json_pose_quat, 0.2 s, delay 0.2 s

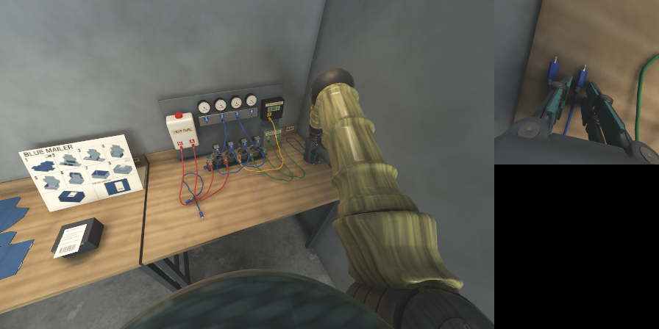R 802 -644 20, -8 -1 -100, -12 99 0, 28. Base. Head -17 44. Camera 129 -25 759, 69 -21 -69, -29 -96 0
{"arm": {"position": [0.802, -0.644, 0.020], "rotation": [0.042, 0.058, -0.997, 0.004], "gripper": 0.028}, "base": [0.000, 0.000, 0.000], "head": [-0.295, 0.767]}

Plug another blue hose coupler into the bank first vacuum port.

{"arm": {"rotation": [0.042, 0.058, -0.997, 0.003], "gripper": 0.000}, "head": [-0.294, 0.767]}
